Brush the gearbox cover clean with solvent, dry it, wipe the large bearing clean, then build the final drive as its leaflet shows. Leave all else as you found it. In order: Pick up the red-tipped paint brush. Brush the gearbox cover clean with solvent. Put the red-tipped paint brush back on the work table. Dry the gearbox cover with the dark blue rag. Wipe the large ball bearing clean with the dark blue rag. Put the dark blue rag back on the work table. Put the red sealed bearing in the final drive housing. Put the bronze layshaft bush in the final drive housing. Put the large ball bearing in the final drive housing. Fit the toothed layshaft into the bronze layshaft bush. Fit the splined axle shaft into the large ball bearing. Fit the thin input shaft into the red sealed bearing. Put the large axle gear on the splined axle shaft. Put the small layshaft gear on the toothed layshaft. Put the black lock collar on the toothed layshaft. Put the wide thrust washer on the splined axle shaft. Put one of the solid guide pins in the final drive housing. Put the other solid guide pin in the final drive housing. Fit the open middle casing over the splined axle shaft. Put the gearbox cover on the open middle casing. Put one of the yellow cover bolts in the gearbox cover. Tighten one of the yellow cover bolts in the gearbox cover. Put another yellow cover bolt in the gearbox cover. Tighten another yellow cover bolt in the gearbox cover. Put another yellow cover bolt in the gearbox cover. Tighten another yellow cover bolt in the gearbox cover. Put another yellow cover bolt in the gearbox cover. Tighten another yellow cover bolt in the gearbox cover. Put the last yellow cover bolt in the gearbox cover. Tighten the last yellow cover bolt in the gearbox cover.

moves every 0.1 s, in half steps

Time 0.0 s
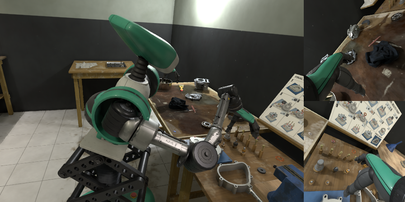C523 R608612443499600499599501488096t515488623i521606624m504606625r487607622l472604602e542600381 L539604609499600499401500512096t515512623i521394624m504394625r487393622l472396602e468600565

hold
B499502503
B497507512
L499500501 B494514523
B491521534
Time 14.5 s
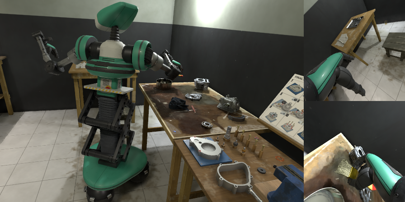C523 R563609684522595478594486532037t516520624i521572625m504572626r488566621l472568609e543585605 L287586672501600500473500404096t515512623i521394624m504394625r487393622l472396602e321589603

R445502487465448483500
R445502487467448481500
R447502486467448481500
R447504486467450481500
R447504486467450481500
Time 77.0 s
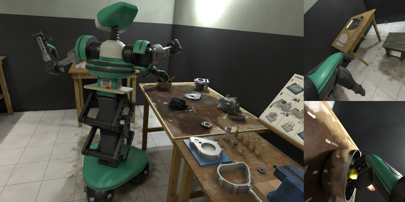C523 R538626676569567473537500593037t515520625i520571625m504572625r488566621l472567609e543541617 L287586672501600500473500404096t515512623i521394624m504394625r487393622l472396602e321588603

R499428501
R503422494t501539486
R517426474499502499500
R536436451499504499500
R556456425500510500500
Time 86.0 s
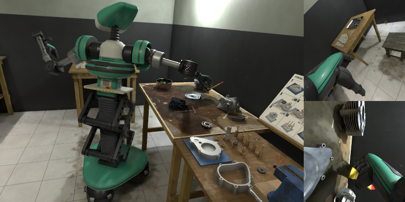C523 R624621623559567455560500580037t516520625i522571625m505572625r487565621l472567609e560563547 L287586672501600500473500404096t515512623i521394624m504394625r487393622l472396602e321588603

hold
Re495518494
Re489540491
Re483558491
R501500499e478568493
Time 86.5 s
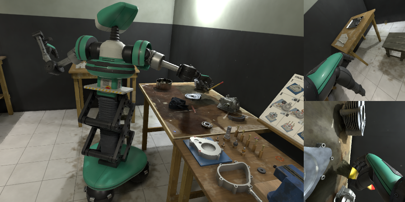C523 R624621623559567455560500580037t516520625i522571625m505572625r487565621l472567609e558570545 L287586672501600500473500404096t515512623i521394624m504394625r487393622l472396602e321589603

Re473574497
Re470572503
Re466574510
Re462572515
Re461570519
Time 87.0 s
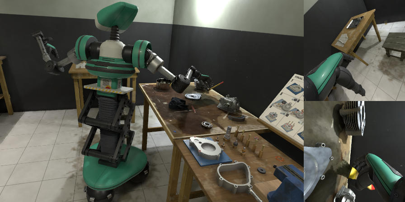C523 R624621623559567455560500580037t516520625i522571625m505572625r487565621l472567609e550589547 L287586672501600500473500404096t515512623i521394624m504394625r487393622l472396602e321588603

Re461566525
R500498500t502539486i498477492e457562531
R501498499e454558536
Re453554540
Re454550544
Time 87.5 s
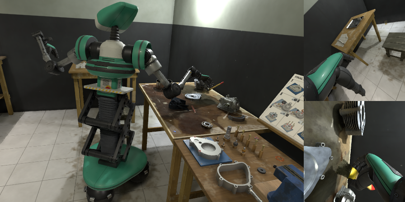C523 R624621623559567455560500580037t515520625i520571625m504572625r487565621l472567609e539605556 L287586672501600500473500404096t515512623i521394624m504394625r487393622l472396602e321588603

Re452546549
R496494501e455536549
R480476510e471520534
R459456524500498497500
R436440537
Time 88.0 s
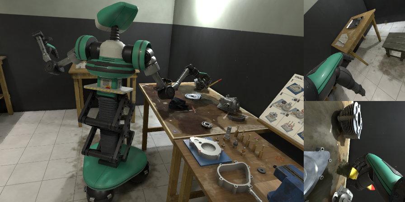C523 R619615627560567456559500581037t515520625i520571625m504571625r487565621l472567609e530613566 L287586672501600500473500404096t515512623i521394624m504394625r487393622l472396602e321588603

R418434547500496500500
R404450558499492501500
R395472563499490501500
R389490565500490500500
R388498567500490500500
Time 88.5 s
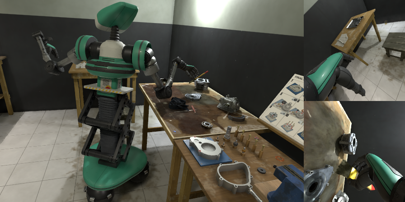C523 R592605643564566461553499585037t515520625i520571625m504571625r487565621l472567609e526614573 L287586672501600500473500404096t515512623i521394624m504394625r487393622l472396602e321588603

R388500567499488501500
R389500565500488503500
R389500565501488501500
R389502565500488500500
R391502564500488500500
